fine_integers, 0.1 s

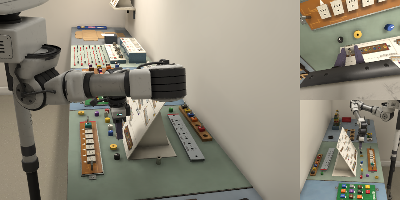R 433 241 86, 6 1 -100, -26 97 -1, 26. Base. Camera 570 -807 670, -2 92 -39, 100 4 4
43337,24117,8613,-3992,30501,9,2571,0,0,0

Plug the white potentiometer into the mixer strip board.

37817,26573,8612,-4007,30508,81,0,2,20,-1
